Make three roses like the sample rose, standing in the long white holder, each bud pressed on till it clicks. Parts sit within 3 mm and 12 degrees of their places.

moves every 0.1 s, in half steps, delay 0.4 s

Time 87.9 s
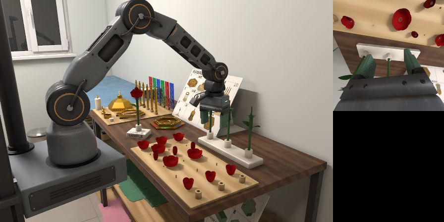C516 R537588488500600500428500569070e475487459

R474544497500506502500
R484540499
R494530500
R498514500
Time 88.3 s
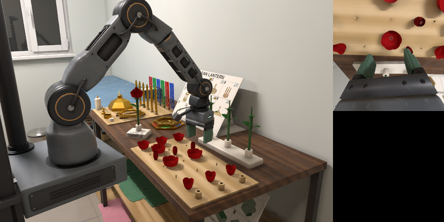C516 R526599488501600500436501577070e474487461

R500504500
hold
hold
R502512500
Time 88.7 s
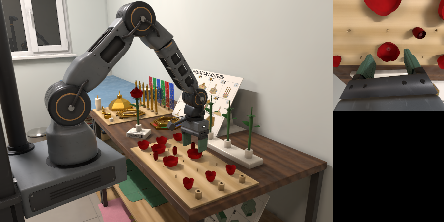C516 R523607487500600499438500578070e477490463

R502524498
R500530498
R500526500502500498500
R500516500
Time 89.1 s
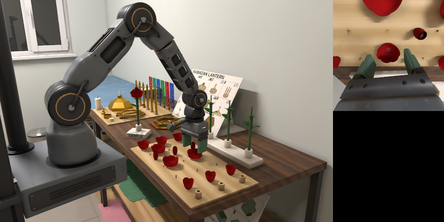C516 R523608487500600500438500578070e477491463

R500506500500500500500
hold
R500500500500500500483
hold
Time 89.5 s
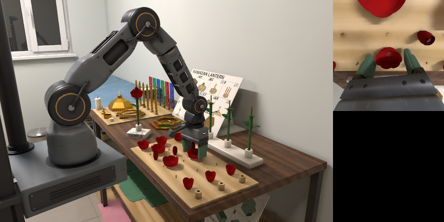C516 R523613487500600500438500578070e480493464

hold
hold
hold
hold
hold
